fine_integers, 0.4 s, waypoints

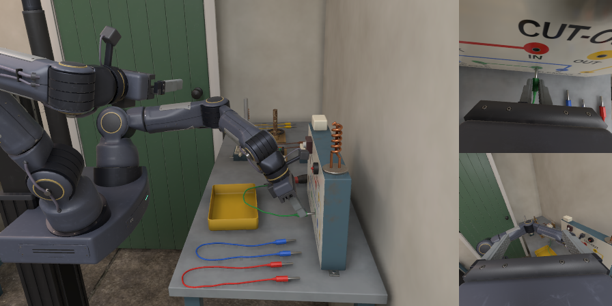R 328 -204 486, 32 94 -13, 94 -33 -12, 110. L 658 -40 78, 49 0 -87, -1 -100 0, 12. Base. Camera 573 -1003 625, -11 93 -36, 99 9 -5
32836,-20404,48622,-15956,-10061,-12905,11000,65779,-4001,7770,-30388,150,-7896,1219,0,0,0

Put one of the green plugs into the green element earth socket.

32868,-20420,48607,-15956,-10067,-12908,11000,66267,-4148,8023,-30084,282,-9240,43,9,3,-3
